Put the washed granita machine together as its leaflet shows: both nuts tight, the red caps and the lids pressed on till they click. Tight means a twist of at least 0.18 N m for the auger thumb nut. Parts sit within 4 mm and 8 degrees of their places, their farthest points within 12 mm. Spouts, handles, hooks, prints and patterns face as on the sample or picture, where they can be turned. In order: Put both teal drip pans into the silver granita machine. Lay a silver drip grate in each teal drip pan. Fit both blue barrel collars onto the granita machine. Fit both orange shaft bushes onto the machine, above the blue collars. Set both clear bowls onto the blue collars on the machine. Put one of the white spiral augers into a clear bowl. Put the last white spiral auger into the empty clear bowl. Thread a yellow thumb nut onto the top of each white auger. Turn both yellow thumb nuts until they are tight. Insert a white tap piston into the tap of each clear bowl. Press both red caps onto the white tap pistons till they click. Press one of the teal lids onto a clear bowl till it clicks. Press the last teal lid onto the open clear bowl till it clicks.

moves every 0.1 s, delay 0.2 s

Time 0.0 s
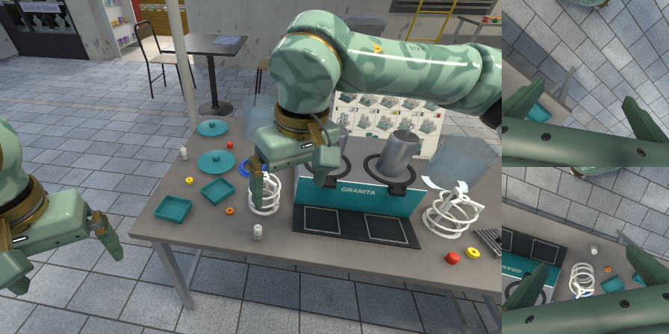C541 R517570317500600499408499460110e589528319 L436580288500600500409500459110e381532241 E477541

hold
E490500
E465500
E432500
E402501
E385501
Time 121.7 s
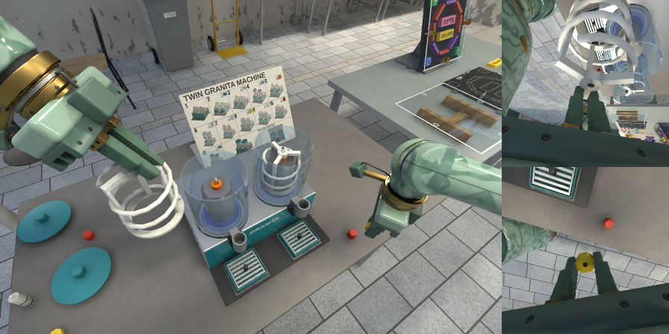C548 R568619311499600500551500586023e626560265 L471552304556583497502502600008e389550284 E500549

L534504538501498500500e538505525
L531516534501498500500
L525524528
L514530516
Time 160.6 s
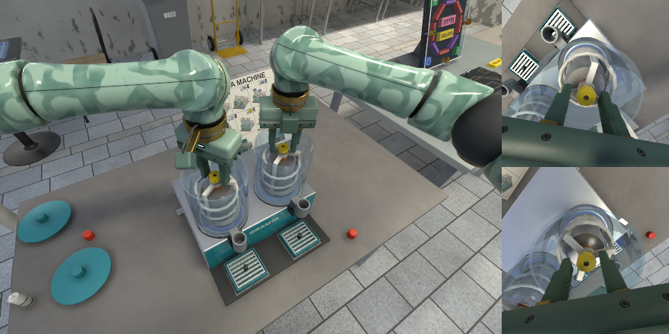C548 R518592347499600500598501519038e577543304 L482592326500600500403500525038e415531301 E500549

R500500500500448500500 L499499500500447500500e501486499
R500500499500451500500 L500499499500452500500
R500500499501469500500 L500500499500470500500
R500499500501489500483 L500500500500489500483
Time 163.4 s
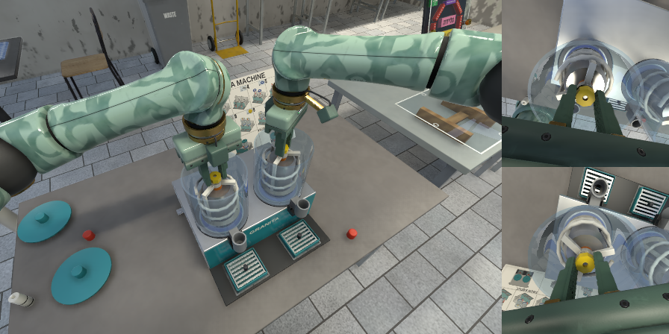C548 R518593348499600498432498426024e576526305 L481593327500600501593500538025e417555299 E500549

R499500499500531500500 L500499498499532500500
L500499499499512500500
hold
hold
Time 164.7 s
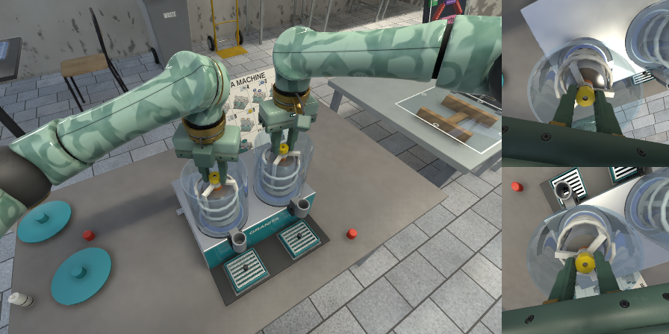C548 R518593348499600499406498466038e575522304 L481593327500600501600500491025e418559298 E500549

hold
hold
R500499500500488500500 L500500499500489500500
R501499500500467500500 L501500500500468500500e498492502
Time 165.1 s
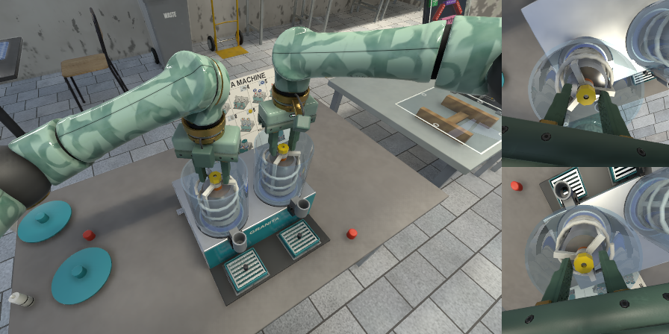C548 R518593348499600499406498465038e575522304 L481593326500600500600500491038e418559299 E500549

R501500500500453500500 L501499500500453500500
R500500499500448500500e502510501 L500499499500447500500
R500499499500448500500 L500499500500447500500
R500499499500448500500 L500499500500448500500e497485503
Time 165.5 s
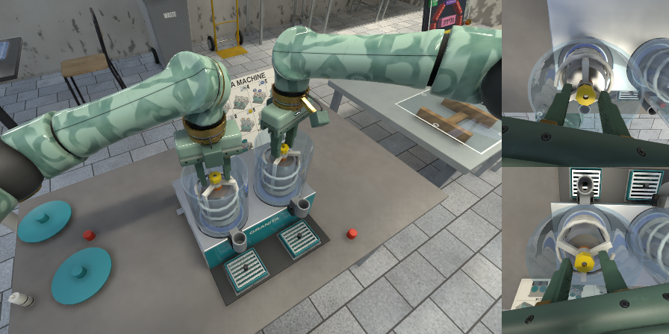C548 R518593348499600499443498418038e576527305 L481593326500600500587500549038e416553299 E500549

R500500500501447500500 L500499500500448500500
R500500500501447500500 L500499499500447500500
R500499499500447500500 L500499499500447500500
R500499499500448500500 L500499499500448500500e498486501
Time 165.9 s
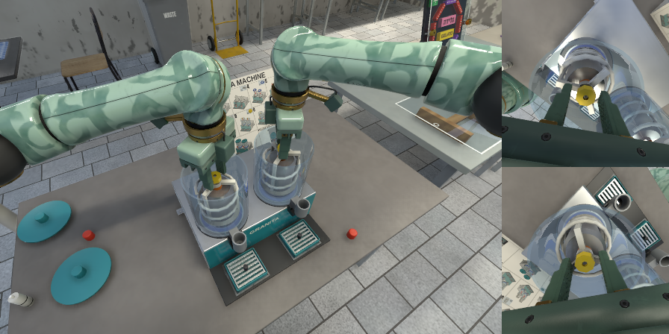C548 R518592348500600499519499402038e577532305 L482593326499600501526500597038e415546301 E500549

R500500500500448500500 L500499500499448500500
R500500499500448500500 L500500500499448500500
R500500499501448500500 L500500500500448500500
R500499499501448500500 L500499499501447500500
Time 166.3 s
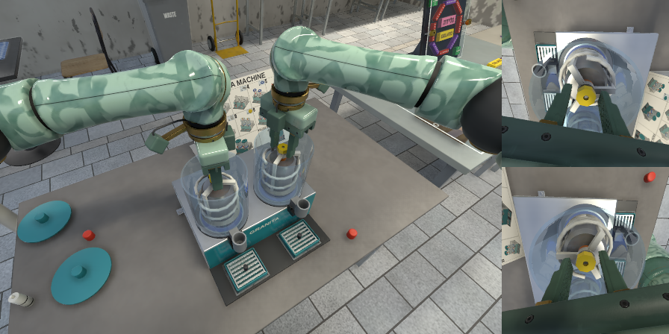C548 R518593348500600499582500443038e577538305 L482593326499600500451500587038e415539301 E500549

R501499500500448500500 L500499499500448500500
R500500500500448500500 L500499499500448500500e500488500
R500500500500447500500 L500499500500448500500
R500500499500447500500 L500499499500448500500
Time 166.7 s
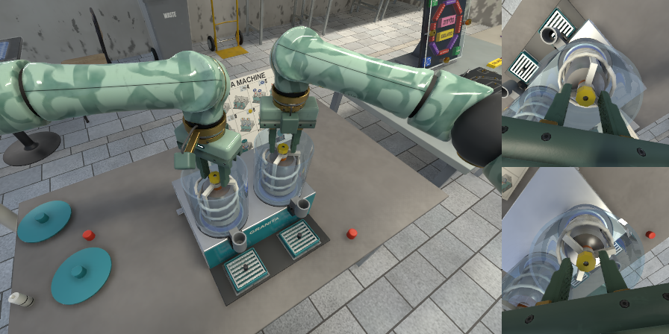C548 R518593348499600500596501528038e577543304 L482593326500600500401500517038e415533301 E500549

R500499499500447500500 L500499499500447500500
R500500499501447500500 L500499499500447500500
R500500499501460500500 L500499500500459500500
R500499500500481500500 L500500500500481500500
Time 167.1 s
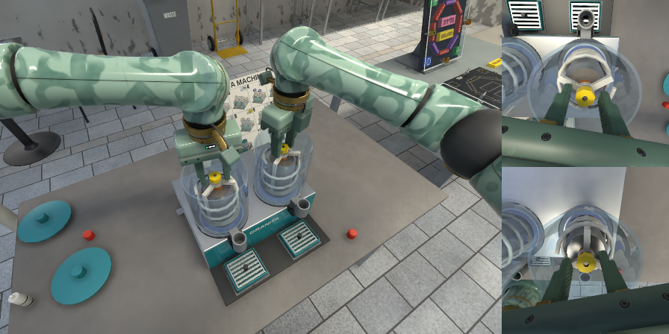C548 R518593348498600500556501583038e576549303 L482593326500600500413500450038e416525301 E500549

R500499500500495500483 L500500499500495500483
hold
R500500499
hold
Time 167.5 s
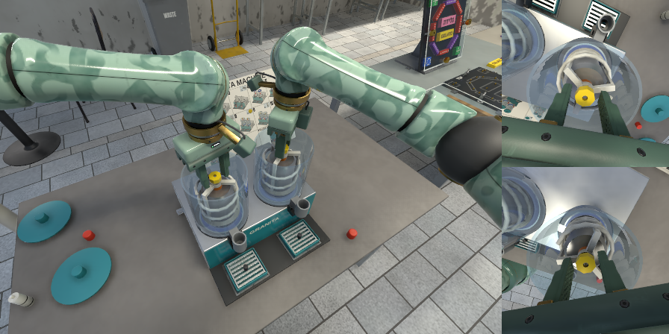C548 R518593348498600500541500591024e576550303 L482593326500600500424500435026e416524301 E500549

R500500499500513500500 L500499499500512500500
R500500499500536500500 L500499499500531500495
R500500499500552500500 L500499499500544500500
R499500499500556500500 L500499499500548500500
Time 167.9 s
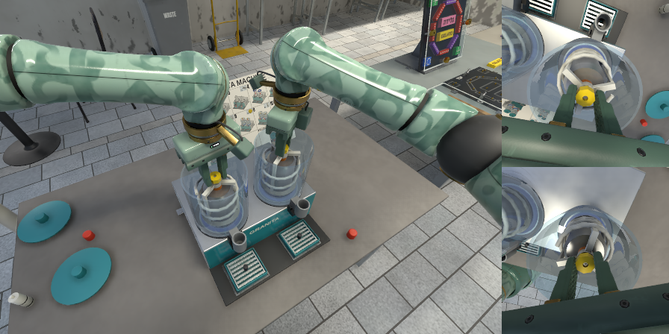C548 R518593348498600500562501579024e577548303 L482593326500600500412500453025e415526301 E500549

R499500498500557500500 L500499499500549500500e497518500
R499500498500558500500 L500499499500550499500
R499500498500557500500 L500499499500549499500
R499500498500557500500 L500499499500548499500
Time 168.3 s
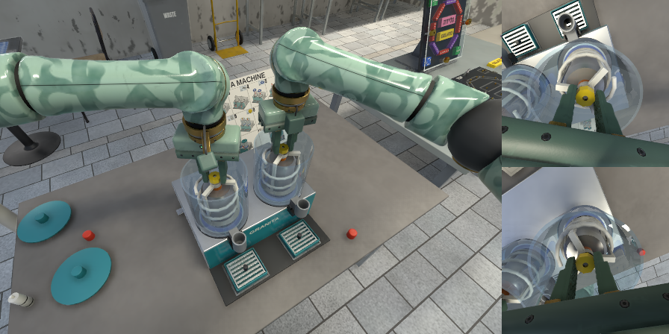C548 R518593348499600501600501505024e577543304 L481593326500600500403500524025e414533301 E500549

R499500498500558500500 L500499499500549499500
R499500498499558501500e500483501 L501499499500549500500
R499500499499546500500 L501499499500549500500
R499500499500523500500 L501499499499549499500e501517499
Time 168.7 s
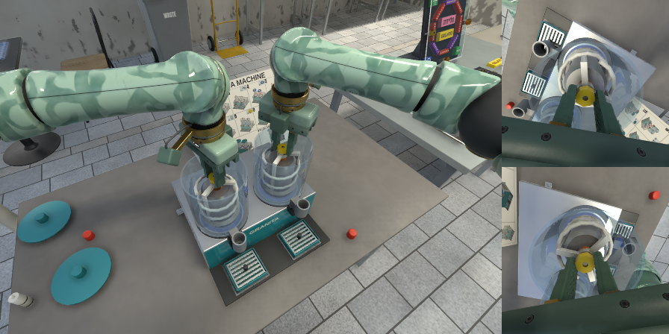C548 R518593348500600500570500429024e578536305 L481593326499600500444499583025e414538301 E500549

L500499499499538500500
L500499499500519500500
R499500499500502500500
hold
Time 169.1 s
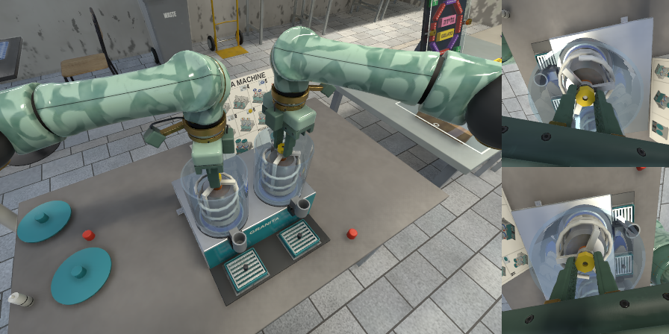C548 R518592348500600500556500417024e577535305 L481593327499600500492500600025e415543301 E500549

hold
L500499499500512500500
L500499499500521500500
L501499499500517500500
hold
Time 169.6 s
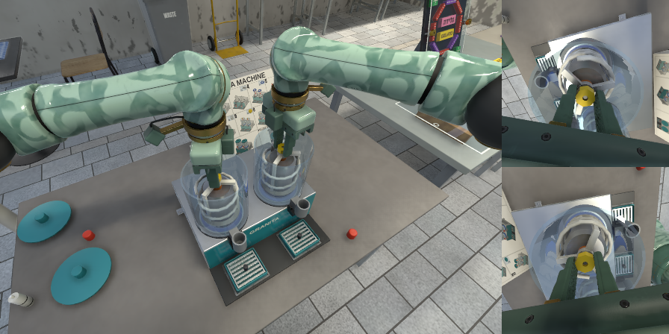C548 R518593348500600500555500417024e577535305 L481593327499600500503500600025e415544301 E500549

hold
R499500499500501500516 L500499499500501499515
hold
R500499500 L500499499500501500500
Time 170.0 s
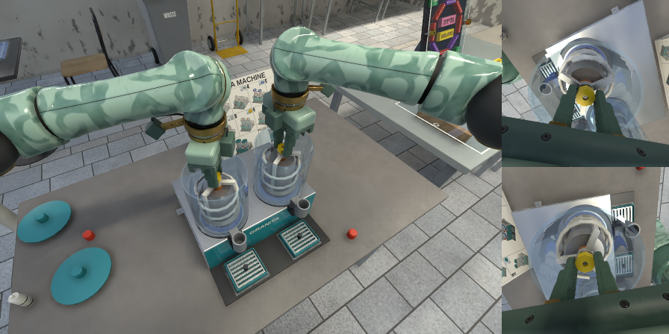C548 R518593348500600500555500417025e577535305 L481593327499600500512500599025e415545301 E500549

L500500499
L500498500
L500488500
R500498499 L499477500500499500503
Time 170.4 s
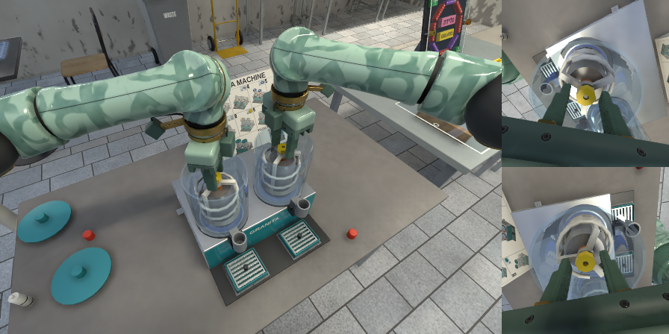C548 R518593348500600500554500416040e577535305 L482593326500600500513500599040e415545301 E500549

R500488499 L494470504
R500477499500500500503 L487469511
R499469496499499501500 L474479522e489491496
R497468490498499502500 L462492531500498501500e485502494
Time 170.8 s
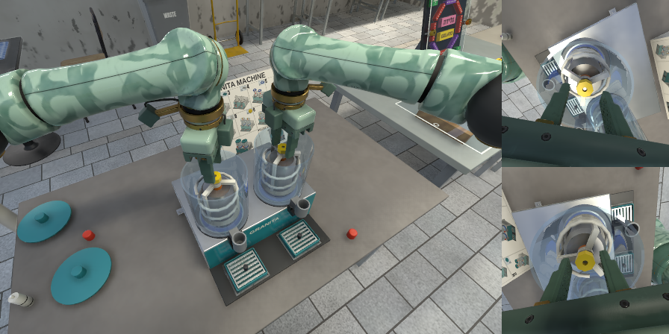C548 R518589348500600500554500416040e577532305 L480583328500600500513500599043e413536301 E500549

R494473477497498503500 L454504533501492502500
R491480464496497503500 L452510529502486502500
R489489453495497504500 L449516518504479503500
R489499448493497506500 L447524505505474504500
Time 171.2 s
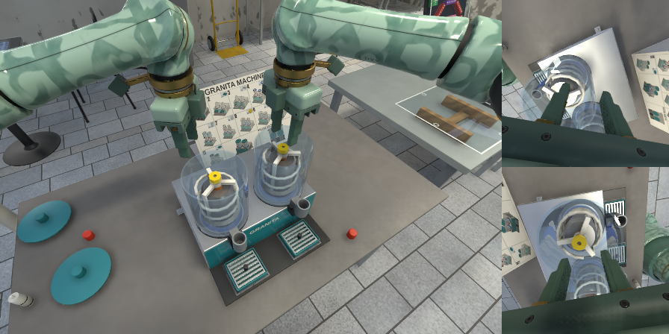C548 R516577340497600497557499418043e581524303 L463580340498600501505499600043e406538297 E500549

R490508447492497507500 L450532491506470504500
R491514448492497507500 L457538481507467503500
R491519450492497508500 L462539474508465502500
R490523451491496509500 L463538468509463502500
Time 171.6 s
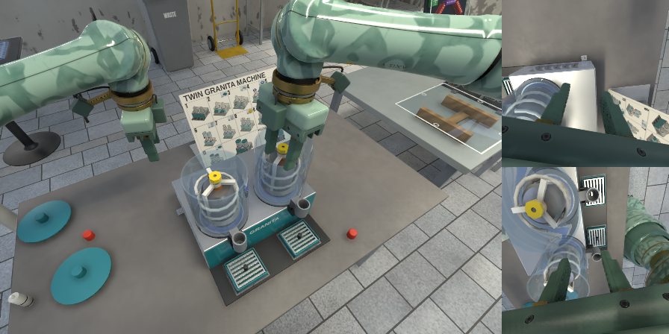C548 R512579317488598486561496421043e588527301 L440594340491599507459490591043e391543287 E500549

R488526454491496509500 L462533463510462502500
R486528456491496509500 L460526461511461501500
R485530459492496509500 L458520460512461499500
R483532461492496509500 L457517458512461499500
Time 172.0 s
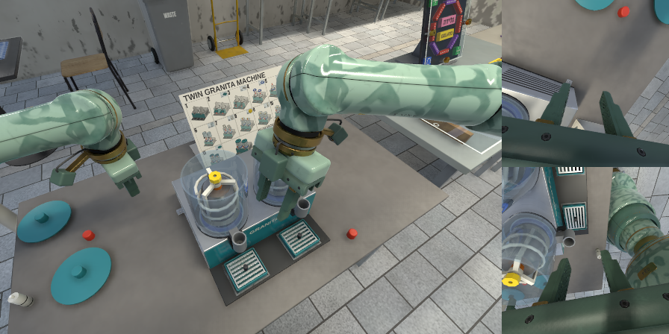C548 R508588299478594475565495424043e592539300 L425608327484598514422479558043e377547271 E500549

R479533465492497509500 L456515458513462498500
R476534469493497509500 L457513458514463497500
R473535473493497509500 L457511458514465497500
R471535476493497509500 L458510459513467497500
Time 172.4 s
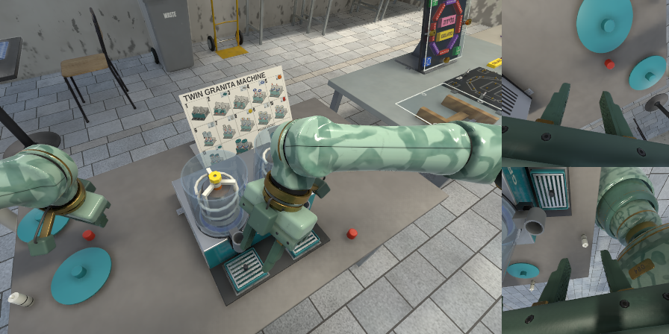C548 R500602284468587463570495428043e590557298 L406615309476595522403475501043e366544248 E500549

R471535480495498508500 L461510462512471497500
R472535482496498507500 L463511465512475497500
R474532483496499506500 L465511468510479497500
R477529484497499505500 L468511471509482497500
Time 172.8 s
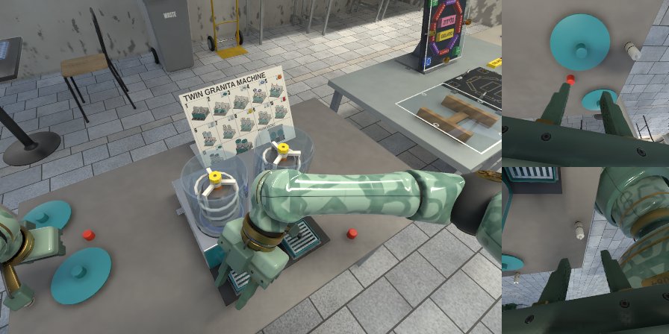C548 R486619273459578452573498432043e581573293 L387620290468590528415486449043e363535228 E500549

R482526487498499504500 L471512475508485498500
R485523488498500503500 L475512480506488498500
R488518490 L479514486505491498500
R492515492 L482516491504493499500
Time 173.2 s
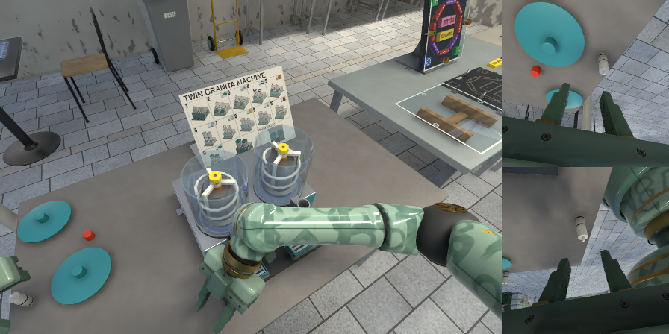C548 R478630267455573449574499433043e574584287 L376625280465588531428495431043e363529219 E500549

R496508495 L487517497502496500500
R499503498 L492516502501498500500
L496510503
hold
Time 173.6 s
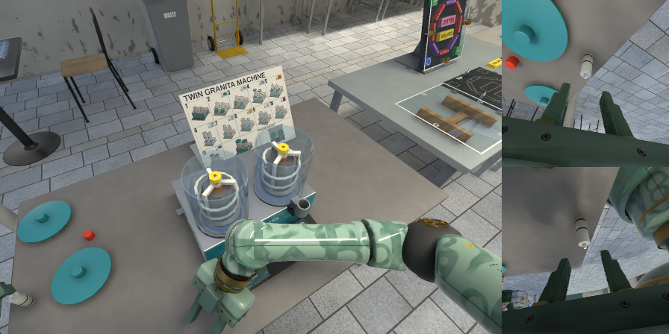C548 R475635264454572448574499433043e572586285 L368632277463587532434499425043e363530221 E500549

hold
hold
hold
hold
hold
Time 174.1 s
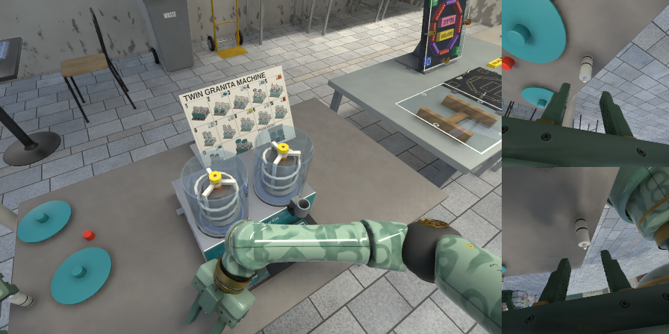C548 R475635264454573449574499433043e572586285 L368634278463587532435500424043e363531221 E500549

L501500501
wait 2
L500499499
R500501499 L500501500
R496508496 L497509502
R492516491501499501500 L494518505
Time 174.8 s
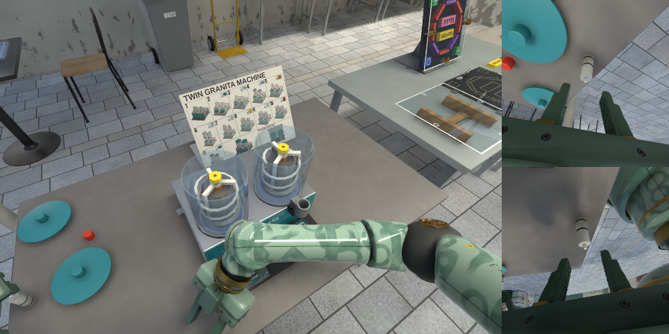C548 R475635264454573449574499433043e572586285 L368634278463587532435500424043e363531222 E500549

R490519489 L493523506
R491518489500500500500 L493522506
R492516491 L494518505
R494512493 L496513504
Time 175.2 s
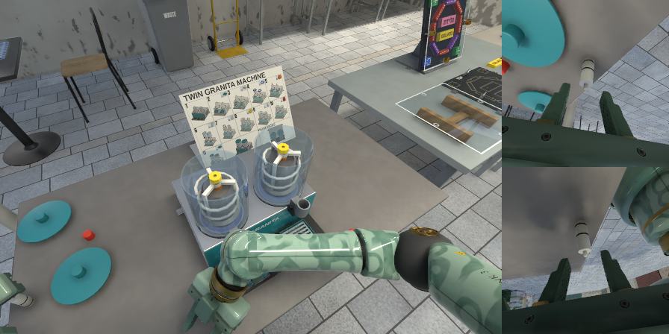C548 R472642261454573449575500433043e568591282 L365642280463587532435500424043e363537228 E500549

R496507495 L497508502
R498504497 L499504501
L499501500
hold
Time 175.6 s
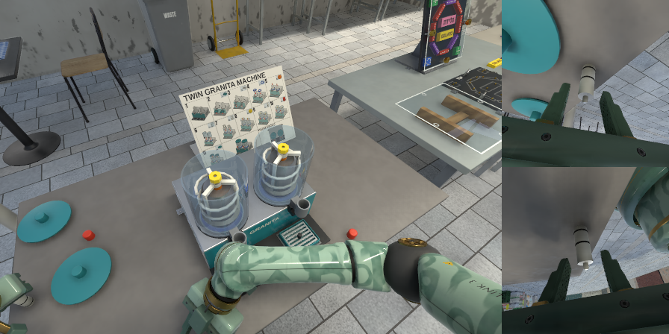C548 R469647258454573449574500433043e566593280 L364647282463587532435500424043e363540230 E500549

hold
R500500500500500500460 L501500500500500499460
R500500500500500500460 L501500500500500499460
R500500500500500500462 L500499500500500500472
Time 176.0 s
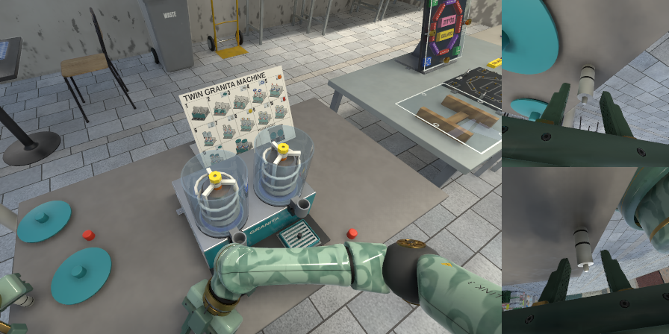C548 R469647258454573449574500433037e566593279 L363647282463587532435500424028e363540230 E500549

hold
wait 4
R501500499 L500500499
hold
hold
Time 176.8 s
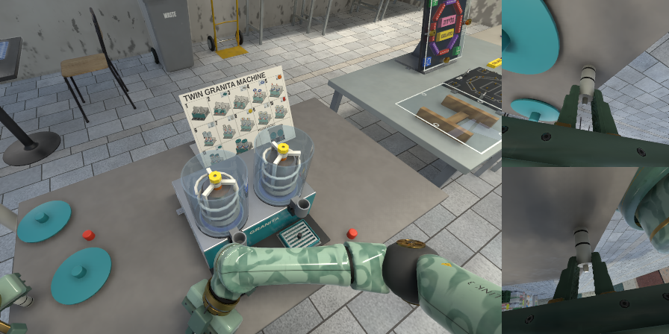C548 R469647258454572449574500433018e566593279 L363647282463587532435500424018e363540230 E500549

hold
R501489500 L500488500
R501477500 L500477500
R504469503500502500500 L497479501500501500500
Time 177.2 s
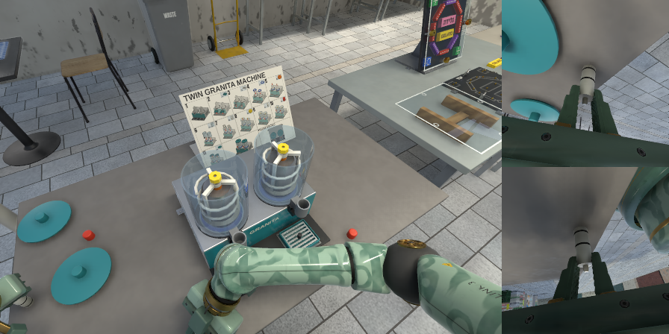C548 R469644258454573449574500433018e566592280 L363644282463587532435500424018e363538229 E500549

R509466506500504500500 L498489502500502500500
R517464512500506501500 L517496502500504500500
R524464517500508501500 L539500500500507500500
R530466521499510500500 L550499499500511501500
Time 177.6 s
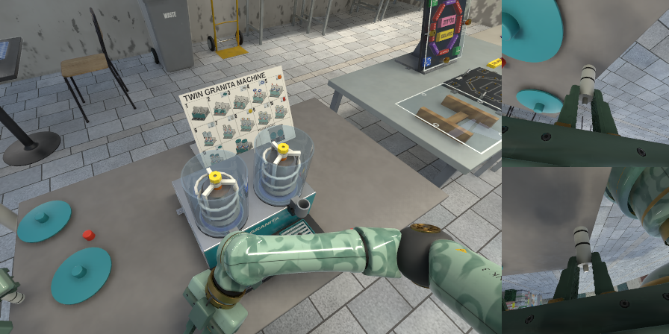C548 R475629262450573453569501428018e574586285 L368640283465588533431500428018e363535226 E500549

R532468524499511500500 L550497500500514500500
R533469526499511500500 L547496500500516500500
R532470527500512500500 L544496500500517500500
R532470529500513500500 L542497500500518499500
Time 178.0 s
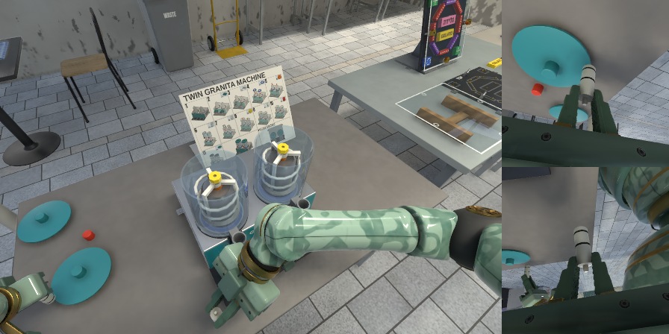C548 R487617271444573460558500419018e590577287 L386639283471587539419499441018e363540230 E500549

R532471530500514500500 L541497500500518499500
R533472531499514500500 L540497500500518500500
R533472531499514500500 L540497500500517500500e503512515
R532473532500513500500 L541498501500517500500
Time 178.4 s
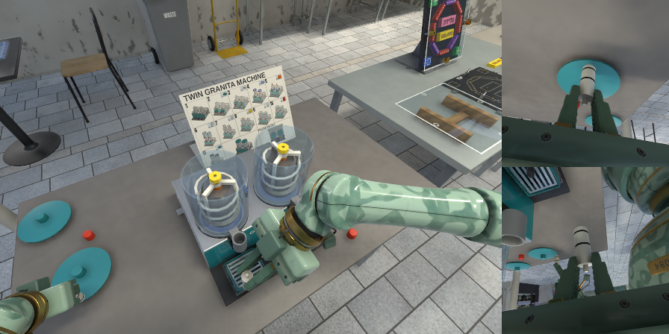C548 R501605284437573472540500408018e607566283 L404638283482588545406499465018e364544235 E500549

R531475534500513500500 L542498502500518500500
R530480537500513500500 L543499501500518499500
R530484541500512500500 L546500503500518499500
R527491543500511500500 L549502504500517500500
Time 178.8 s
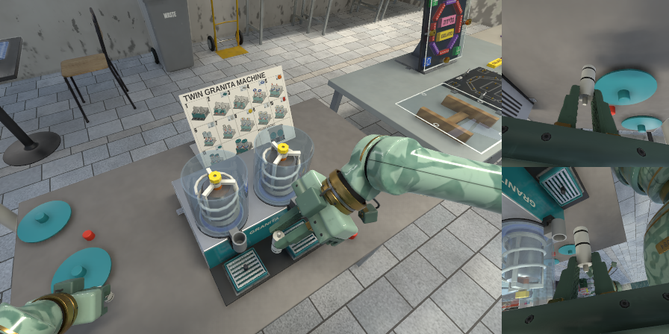C548 R516593301432572486519500402018e618557277 L425638284496588548400499494018e366551243 E500549

R525496544500511500500 L552503506500516500500e520527536
R522502540501509500500 L553502508500514499500e525527539
R519506535501507500500 L553500510500512499500e530526539
R514513526500505500500 L551492512500510500500
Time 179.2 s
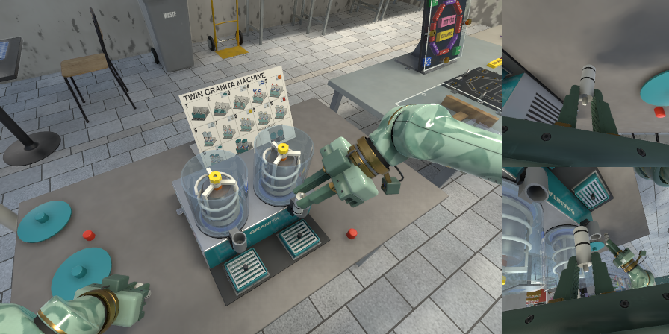C548 R525592318431572495506500400018e621554275 L444639287506588548401499515018e374563257 E500549

R510518518500504500500 L549483513500507500500
R505521509 L545474513500505499500
R501519502 L540467514500503499500e532503534
R500511499 L536462514e533496536
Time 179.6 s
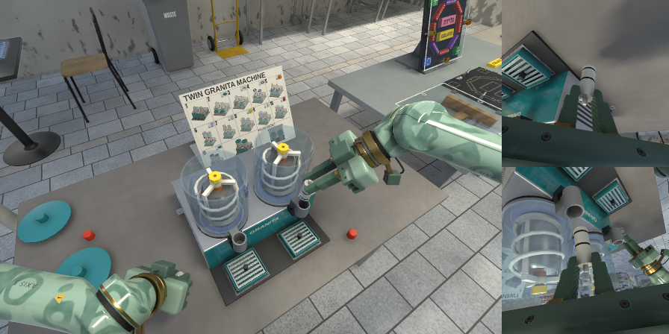C548 R530599327430572499500499400018e620557275 L466632292512588546403500526018e388571272 E500549

R500503500 L532459514e533491534
R500499500 L530457514e533486532
L528457513e532480531
L526460512
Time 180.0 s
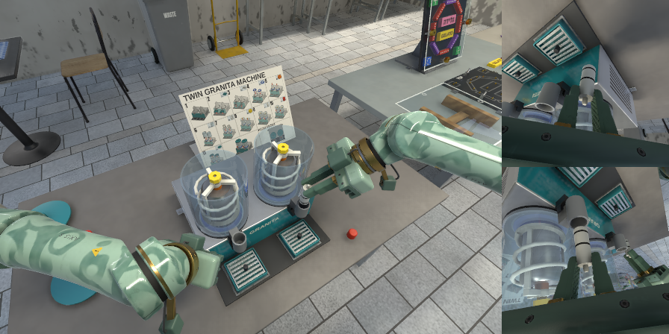C548 R530602327430572500500500400018e620558275 L480615299513588546404500527018e402567287 E500549

L525465512
L523474511500499500500
L521484510
L513500506500499500500
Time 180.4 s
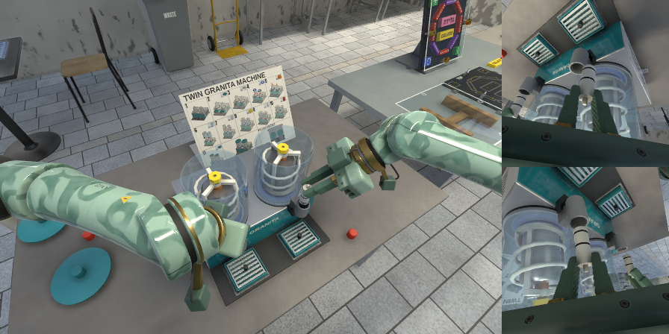C548 R530602327431572500500500400018e620558275 L491600304513588546404500527018e415558298 E500549

L505512502
L500511500
L499504499
hold
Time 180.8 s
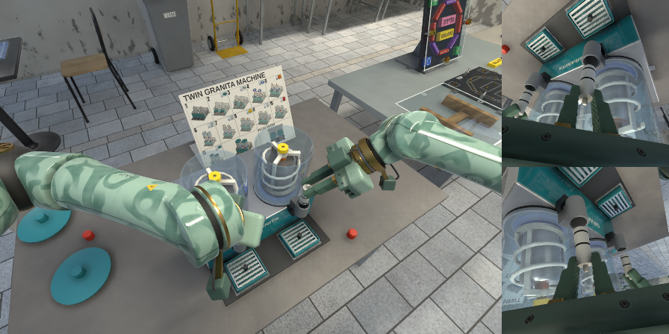C548 R530602327431572500500500400018e620558275 L494602306512588546403500526018e418559298 E500549

L500500499
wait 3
R499499499
hold
hold
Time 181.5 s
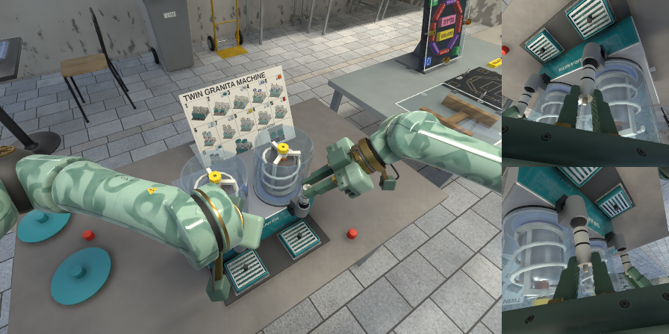C548 R530601326430572500500500400018e620558275 L494603306512588546403500526018e418559298 E500549

hold
R502503500 L499504500
R503507500500500499500 L499509501
R502508500 L499510500
R500508500 L500508500
